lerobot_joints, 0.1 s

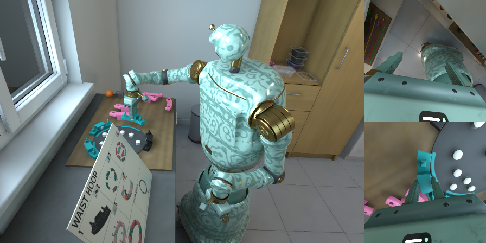R joints 30 63 -16 120 121 -135 -50, 410 -376 863, 0 1 -100, 69 72 1, 30. L joints -16 -1 -1 136 51 -138 52, 254 237 692, 0 0 -100, 0 -100 0, 110. Torso joints 251. Base. Camera 697 665 1533, -42 -73 -54, -89 45 8
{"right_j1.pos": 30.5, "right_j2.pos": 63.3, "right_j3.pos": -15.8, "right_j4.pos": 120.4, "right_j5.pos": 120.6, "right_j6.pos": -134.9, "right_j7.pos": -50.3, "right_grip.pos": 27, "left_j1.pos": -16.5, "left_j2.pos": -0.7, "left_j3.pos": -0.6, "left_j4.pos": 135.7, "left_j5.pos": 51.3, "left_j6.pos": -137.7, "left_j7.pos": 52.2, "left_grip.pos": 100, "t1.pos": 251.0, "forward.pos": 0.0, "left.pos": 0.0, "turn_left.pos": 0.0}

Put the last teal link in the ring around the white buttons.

{"right_j1.pos": 29.7, "right_j2.pos": 62.8, "right_j3.pos": -15.5, "right_j4.pos": 120.2, "right_j5.pos": 119.5, "right_j6.pos": -134.6, "right_j7.pos": -50.8, "right_grip.pos": 0, "left_j1.pos": -16.5, "left_j2.pos": -0.7, "left_j3.pos": -0.6, "left_j4.pos": 135.7, "left_j5.pos": 51.3, "left_j6.pos": -137.7, "left_j7.pos": 52.2, "left_grip.pos": 100, "t1.pos": 251.0, "forward.pos": 0.1, "left.pos": 0.1, "turn_left.pos": 0.0}
